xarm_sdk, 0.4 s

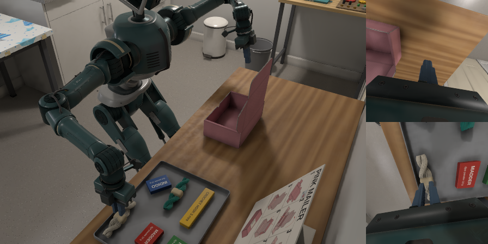R 388 -613 857, -1 0 -100, 100 6 -1, 12. L 422 246 974, 26 0 -96, 0 100 0, 0. Base. Camera 872 -1025 1682, -41 66 -63, 85 53 0
right.set_servo_cartesian([388.3, -613.0, 856.9, -179.5, 0.0, 93.5])
right.set_gripper_position(90)
left.set_servo_cartesian([422.3, 246.0, 973.5, 179.9, 15.2, -179.9])
left.set_gripper_position(0)
base.move(0.0, 0.0, 0.0)

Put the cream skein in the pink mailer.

right.set_servo_cartesian([385.7, -615.1, 838.0, -179.7, 0.0, 93.8])
right.set_gripper_position(49)
left.set_servo_cartesian([422.2, 246.0, 973.6, 179.9, 15.3, -179.9])
